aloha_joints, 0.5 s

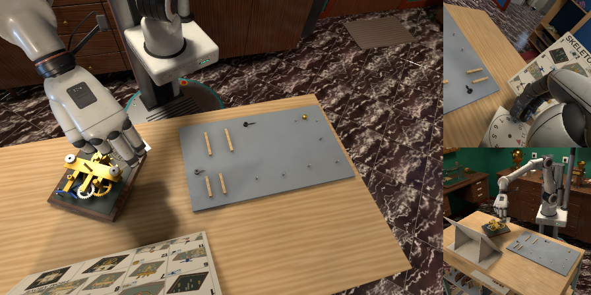R joints 47 7 104 23 61 -91, 518 -313 159, 1 0 -100, 99 13 1, 61, tips 21 27 176, 34 107 178, 9 110 178, -14 61 80, -31 60 72. Torso joints 391. Base. Camera 870 -300 661, -38 30 -87, 55 83 5
[0.824, 0.120, 1.813, 0.393, 1.068, -1.586, 0.45, 0.021, 0.027, 0.176, 0.034, 0.107, 0.178, 0.009, 0.110, 0.178, -0.014, 0.061, 0.080, -0.031, 0.060, 0.072, 0.391, 0.000, 0.000, 0.000]

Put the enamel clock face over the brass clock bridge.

[0.990, 0.493, 1.336, 0.142, 1.699, -2.303, 0.34, 0.022, 0.035, 0.175, 0.034, 0.105, 0.177, 0.009, 0.106, 0.177, -0.015, 0.061, 0.080, -0.030, 0.059, 0.072, 0.391, 0.000, 0.000, 0.000]
